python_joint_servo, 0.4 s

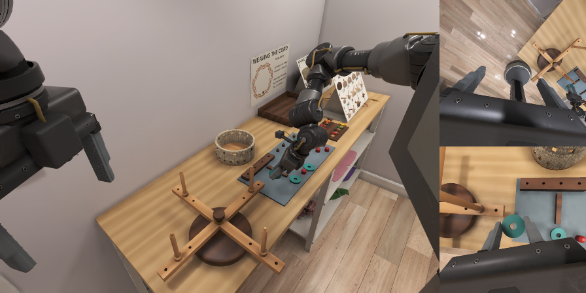R joints 67 60 -115 132 -42 -65 -29, 385 -350 939, 50 -9 -86, -20 -98 -1, 45. L joints 134 15 -131 74 -78 48 139, 587 236 1352, 0 0 -100, 0 -100 0, 110. Torso joints 894. Camera 367 357 1552, 25 -78 -58, -96 -28 -5
right.servo_j([1.176, 1.051, -2.003, 2.301, -0.738, -1.138, -0.511])
right.gripper.move(0.045)
left.servo_j([2.337, 0.254, -2.285, 1.296, -1.355, 0.831, 2.430])
left.gripper.move(0.110)
torso.move(0.894)

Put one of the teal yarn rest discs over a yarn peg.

right.servo_j([1.417, 0.943, -1.980, 2.155, -1.002, -0.867, -0.305])
right.gripper.move(0.036)
left.servo_j([2.337, 0.251, -2.288, 1.290, -1.356, 0.835, 2.425])
torso.move(0.893)
